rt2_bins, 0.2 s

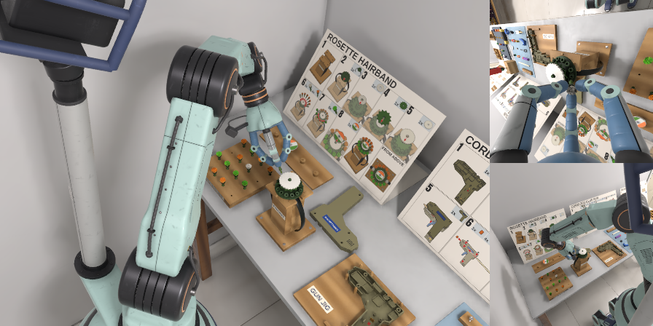R 373 173 1016, 0 -58 -82, 47 72 -51, 14, tips 0 -15 146, 14 8 146, -13 8 146. Base. Camera -145 -451 1959, 36 53 -76, 83 -56 0

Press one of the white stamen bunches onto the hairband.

0 128 128 128 128 128 128 235 128 128 128 128 128 128 128 128 128 128 128 128
